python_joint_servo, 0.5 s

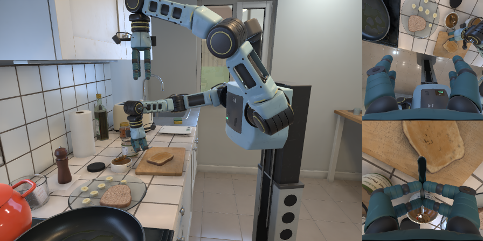R joints 73 30 -72 83 -103 101 121, 515 -144 63, -8 -3 -100, -32 95 0, 1, tips 19 -9 108, 19 8 108, -19 7 108, -19 -8 108. L joints 151 2 -137 51 -22 107 -58, 473 88 443, 0 0 -100, 0 -100 0, 112, tips 19 66 131, 19 -66 131, -19 -66 131, -19 66 131. Torso joints 747. Base. Camera 428 892 489, -10 -96 -25, -99 11 0
right.servo_j([1.275, 0.525, -1.262, 1.448, -1.803, 1.767, 2.114])
right.gripper.move(0.001)
right.move_thumb(0.019, -0.009, 0.108)
right.move_index(0.019, 0.008, 0.108)
right.move_middle(-0.019, 0.007, 0.108)
right.move_ring(-0.019, -0.008, 0.108)
left.servo_j([2.628, 0.042, -2.383, 0.882, -0.393, 1.873, -1.015])
left.gripper.move(0.112)
left.move_thumb(0.019, 0.066, 0.131)
left.move_index(0.019, -0.066, 0.131)
left.move_middle(-0.019, -0.066, 0.131)
left.move_ring(-0.019, 0.066, 0.131)
torso.move(0.747)
base.move(0.000, 0.000, 0.000)

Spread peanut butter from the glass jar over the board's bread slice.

right.servo_j([1.215, 0.831, -1.251, 1.959, -1.767, 1.754, 1.823])
right.gripper.move(0.000)
right.move_thumb(0.019, -0.006, 0.107)
right.move_index(0.019, 0.004, 0.104)
right.move_middle(-0.019, 0.003, 0.105)
right.move_ring(-0.019, -0.003, 0.105)
left.servo_j([2.630, 0.043, -2.383, 0.885, -0.392, 1.872, -1.014])
